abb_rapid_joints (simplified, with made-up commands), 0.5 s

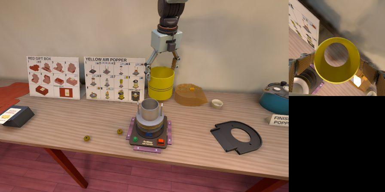R joints -23 43 85 2 44 -13, 874 362 172, 12 7 -99, 56 -83 1, 150. Torso joints 52. Base. Camera 202 349 545, 77 13 -62, 14 -99 -3
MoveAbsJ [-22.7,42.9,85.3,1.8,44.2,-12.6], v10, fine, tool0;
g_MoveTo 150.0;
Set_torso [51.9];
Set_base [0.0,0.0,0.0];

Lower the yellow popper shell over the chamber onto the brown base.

MoveAbsJ [-21.7,37.4,79.4,6.0,57.0,-43.1], v300, fine, tool0;
g_MoveTo 141.0;
Set_base [0.1,0.0,0.0];
